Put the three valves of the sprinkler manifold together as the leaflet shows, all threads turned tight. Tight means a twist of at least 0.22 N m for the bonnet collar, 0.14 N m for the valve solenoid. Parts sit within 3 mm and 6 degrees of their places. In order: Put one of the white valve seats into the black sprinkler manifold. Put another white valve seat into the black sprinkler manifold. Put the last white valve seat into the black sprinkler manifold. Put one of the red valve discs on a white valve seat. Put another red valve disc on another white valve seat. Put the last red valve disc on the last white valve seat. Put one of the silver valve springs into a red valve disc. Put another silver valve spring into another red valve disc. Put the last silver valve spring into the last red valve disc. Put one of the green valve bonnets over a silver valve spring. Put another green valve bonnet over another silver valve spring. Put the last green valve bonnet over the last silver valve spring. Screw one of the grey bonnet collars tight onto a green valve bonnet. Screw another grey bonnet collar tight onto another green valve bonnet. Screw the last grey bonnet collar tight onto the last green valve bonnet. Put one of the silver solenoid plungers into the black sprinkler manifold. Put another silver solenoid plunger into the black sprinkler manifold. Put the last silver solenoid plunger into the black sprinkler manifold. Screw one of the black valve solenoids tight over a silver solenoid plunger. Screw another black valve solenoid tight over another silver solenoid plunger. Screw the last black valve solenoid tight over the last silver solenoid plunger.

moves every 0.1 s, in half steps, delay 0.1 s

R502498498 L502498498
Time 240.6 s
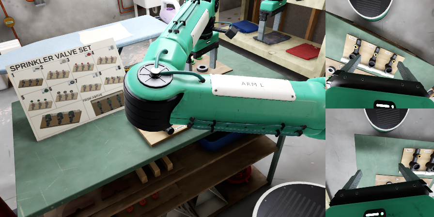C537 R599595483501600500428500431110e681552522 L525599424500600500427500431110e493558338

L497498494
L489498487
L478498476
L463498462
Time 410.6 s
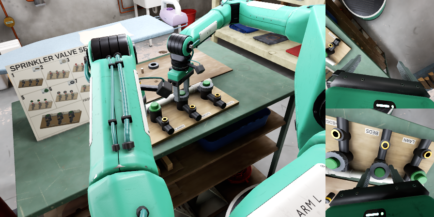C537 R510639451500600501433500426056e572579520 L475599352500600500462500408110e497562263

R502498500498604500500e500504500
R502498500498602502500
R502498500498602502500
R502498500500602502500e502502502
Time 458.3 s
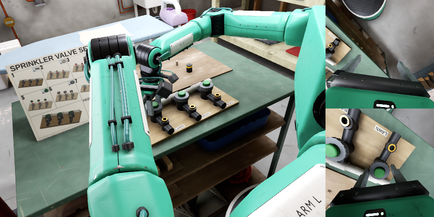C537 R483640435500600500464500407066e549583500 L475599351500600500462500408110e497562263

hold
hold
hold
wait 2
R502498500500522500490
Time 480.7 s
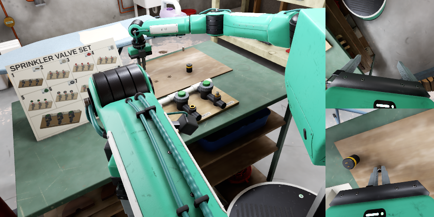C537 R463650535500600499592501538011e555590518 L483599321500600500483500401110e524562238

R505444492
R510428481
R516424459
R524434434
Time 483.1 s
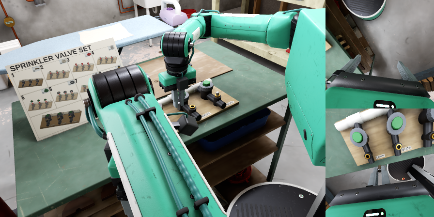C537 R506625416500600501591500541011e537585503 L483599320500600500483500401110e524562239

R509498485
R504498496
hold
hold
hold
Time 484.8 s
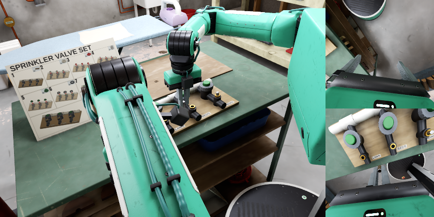C537 R511624421500600501594500533011e542583505 L479599331500600500476500403110e516562244

B500500447
B500500457
B500500474
hold
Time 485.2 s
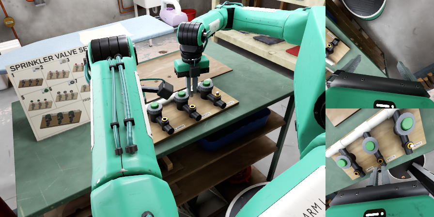C537 R519625437500600500598500519011e564583515 L475599351500600500462500408110e498562261

hold
hold
R502498500
hold
hold
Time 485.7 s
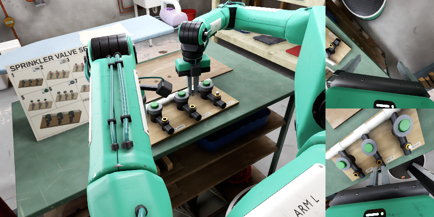C537 R519625437500600500598500519011e566583516 L475599352500600500461500408110e496562263

hold
R502506498
R500516496
R500528496
R500534496
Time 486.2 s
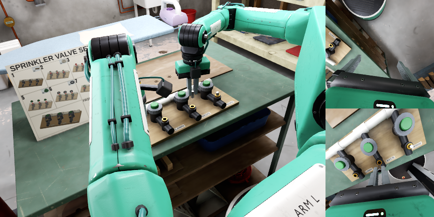C537 R519627436500600500598500519011e566584516 L475599352500600500461500408110e496562263

R502530498
R502520500
R502510500
hold
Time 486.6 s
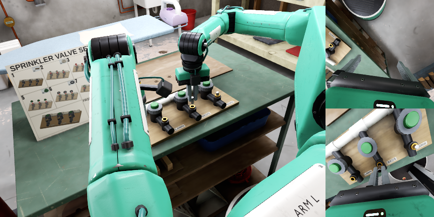C537 R519633436500600500598500519011e566588515 L475599352500600500461500408110e496562263

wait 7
R502500500
R502504500
R502508500
R502508500
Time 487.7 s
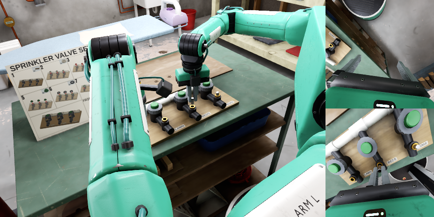C537 R519634436500600500598500519011e566588515 L475599352500600500461500408110e496562263

R502508500
R502508500
R502508500
R502508500
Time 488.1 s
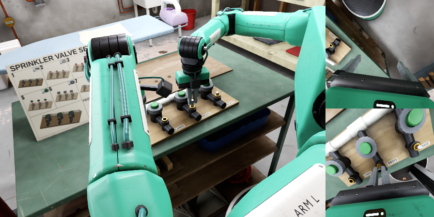C537 R519636436500600500598500519011e566589515 L475599352500600500461500408110e496562263

R502508500
R502508500
R502508500
R502508500
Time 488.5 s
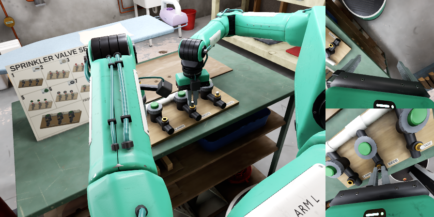C537 R519638436500600500598500519011e567591515 L475599352500600500461500408110e496562263

R502506500500500500510
hold
hold
hold
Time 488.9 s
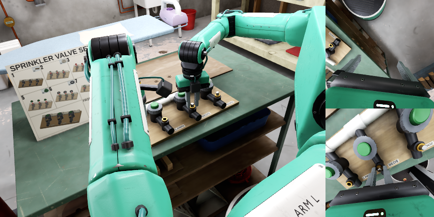C537 R519640436500600500598500519021e567591515 L475599352500600500461500408110e496562263

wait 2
R504486502
R506470505
R510456519
R518448538
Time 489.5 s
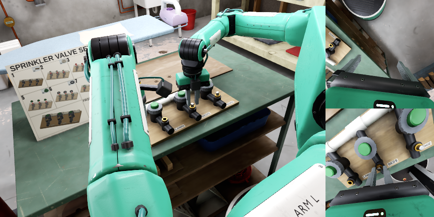C537 R520636437500600500598500519021e568589516 L475599352500600500461500408110e496562263

R530454565
R540468586
R548486603
R552498609e618486551
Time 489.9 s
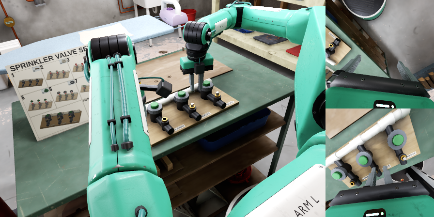C537 R525628449500600500598500519021e579585524 L475599352500600500461500408110e496562263

R551502613500500500500
R551502613500500500503
R553504614
R551504613
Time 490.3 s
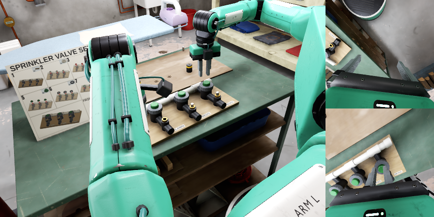C537 R538628477500600499598500519024e614582535 L475599352500600500461500408110e496562263

R551504613502500500500
R552506611
R552508611
R551508613502500500503
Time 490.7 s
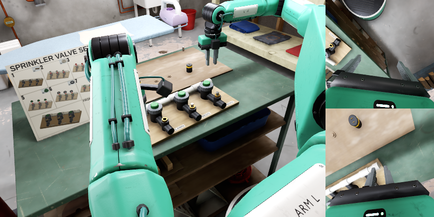C537 R548629499500600499598500519024e633581535 L475599352500600500461500408110e496562263

R552508611
R552508611500500500504
R552508611
R552508611
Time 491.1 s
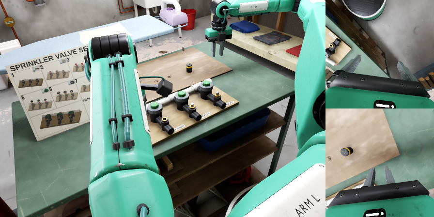C537 R560632527500600499598500519028e655577531 L475599352500600500461500408110e496562263

R552508611
R552510611
R552508609
R552508611504502500503
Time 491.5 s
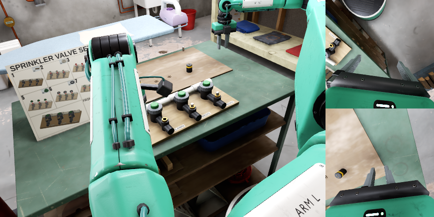C537 R570634549500600499598500519028e661575529 L475599352500600500461500408110e496562263

R550508611
R550508611502500500500
R550508611
R550508609
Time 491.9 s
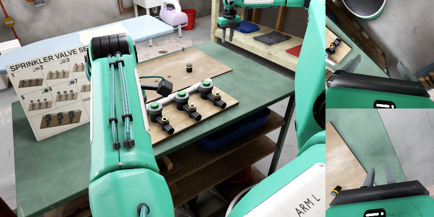C537 R582636574500600499598500519031e663575528 L475599352500600500461500408110e496562263

R550508609
R548508607
R543508597e452512516
R536506582e446510517
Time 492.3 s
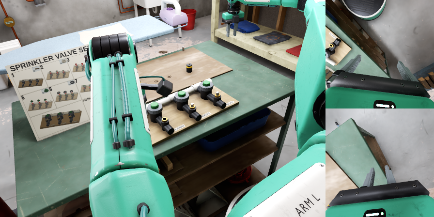C537 R594639601499600499598501519031e654578531 L475599352500600500461500408110e496562263

R525502559e454508514
R513500533
R505498515
hold
